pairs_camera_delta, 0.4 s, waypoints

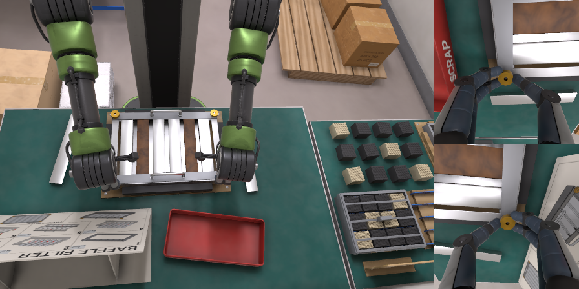R -293 90 838, -13 45 88, 26 87 -41, 15, tips 0 -17 145, 12 15 146, -12 16 146. L 13 82 891, -13 45 88, 3 -89 46, 15, tips 0 17 145, 12 -15 146, -12 -15 146. Base. Camera 877, 14 -45 -88

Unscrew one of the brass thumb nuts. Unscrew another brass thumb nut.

R: position x=-1 y=+1 z=-3 rotation rx=+8.0 ry=-27.1 rz=-52.6 grip=-14 thumb thumb_x=+0 thumb_y=+14 thumb_z=-6 index index_x=+0 index_y=-8 index_z=-3 middle middle_x=+0 middle_y=-11 middle_z=-4 | L: position x=-2 y=+0 z=-1 rotation rx=+8.4 ry=-26.8 rz=-52.0 grip=-14 thumb thumb_x=+0 thumb_y=-15 thumb_z=-6 index index_x=+0 index_y=+11 index_z=-4 middle middle_x=+0 middle_y=+11 middle_z=-4 | base forward=+0 left=+0 turn_left=+0.0
